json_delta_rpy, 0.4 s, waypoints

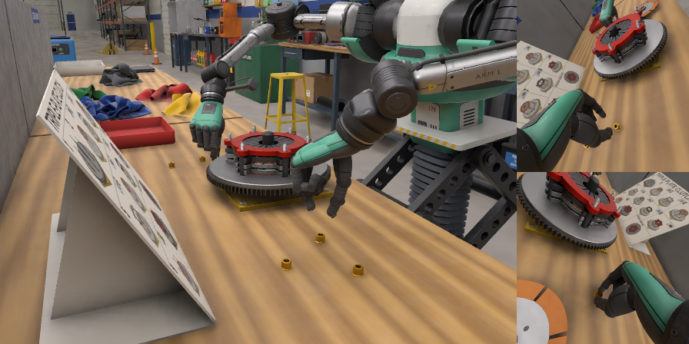R 502 -223 15, 0 0 -100, 50 87 0, 2, tips 16 35 124, 16 58 126, 6 45 63, -10 43 56, -22 41 51. L 467 258 63, 0 -1 -100, -52 86 0, 11, tips 15 -29 125, 15 -66 125, 6 -43 74, -10 -40 66, -22 -39 59. Base. Camera 796 820 342, -35 -88 -32, -93 37 -1

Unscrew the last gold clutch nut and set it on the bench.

{"right": {"position": {"x": -0.1, "y": -0.2, "z": -0.8}, "rotation": {"roll": -0.1, "pitch": 0.0, "yaw": 0.0}, "grip": 0.06, "thumb": {"thumb_x": 0.6, "thumb_y": -2.7, "thumb_z": 0.5}, "index": {"index_x": 0.0, "index_y": 3.4, "index_z": 0.2}, "middle": {"middle_x": 0.0, "middle_y": 0.0, "middle_z": -0.1}, "ring": {"ring_x": -0.1, "ring_y": 0.2, "ring_z": -0.1}, "little": {"little_x": 0.4, "little_y": 0.0, "little_z": -0.1}}, "left": {"position": {"x": 0.1, "y": 0.0, "z": -0.1}, "thumb": {"thumb_x": -0.1, "thumb_y": -0.1, "thumb_z": 0.0}, "index": {"index_x": -0.3, "index_y": 0.5, "index_z": -0.1}, "middle": {"middle_x": -0.2, "middle_y": 0.6, "middle_z": -0.5}, "ring": {"ring_x": 0.0, "ring_y": -0.1, "ring_z": -0.5}, "little": {"little_x": 0.1, "little_y": -0.6, "little_z": 0.2}}, "base": {"forward": 0.1, "left": 0.0, "turn_left": 0.0}}
